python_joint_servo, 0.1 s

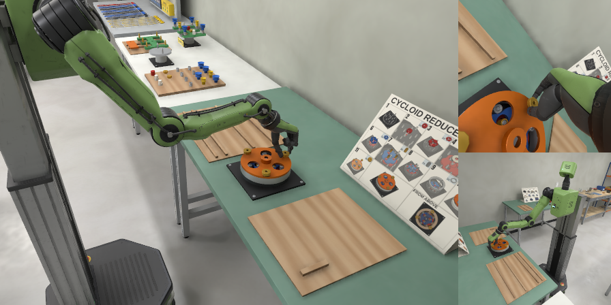R joints 29 6 70 -59 -12, 654 -238 916, 5 -22 -97, 99 12 3, 9, tips 15 30 124, 16 65 125, 7 44 70, -10 40 62. Torso joints 831. Base. Camera 49 -1018 1570, 37 74 -56, 90 -44 2
arm.servo_j([0.498, 0.111, 1.226, -1.027, -0.210])
arm.gripper.move(0.009)
arm.move_thumb(0.015, 0.030, 0.124)
arm.move_index(0.016, 0.065, 0.125)
arm.move_middle(0.007, 0.044, 0.070)
arm.move_ring(-0.010, 0.040, 0.062)
torso.move(0.831)
base.move(0.000, 0.000, 0.000)

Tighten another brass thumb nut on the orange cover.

arm.servo_j([0.503, 0.114, 1.221, -1.033, -0.168])
arm.gripper.move(0.000)
arm.move_thumb(0.020, 0.071, 0.103)
arm.move_index(0.024, 0.024, 0.102)
arm.move_middle(0.007, 0.044, 0.067)
arm.move_ring(-0.010, 0.040, 0.059)
